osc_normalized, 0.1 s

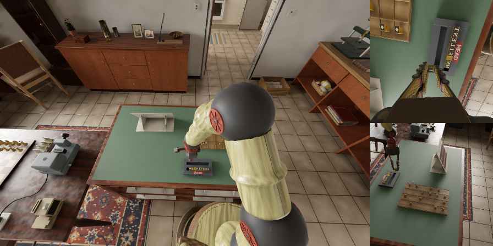R 401 260 88, 10 3 -99, -92 -38 -11, 19. Base. Camera 48 212 939, 58 14 -80, 23 -97 0

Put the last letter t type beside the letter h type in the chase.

[-0.102, 0.004, -0.016, 0.003, -0.003, -0.088, 0.79, 0.000, 0.000, 0.000]
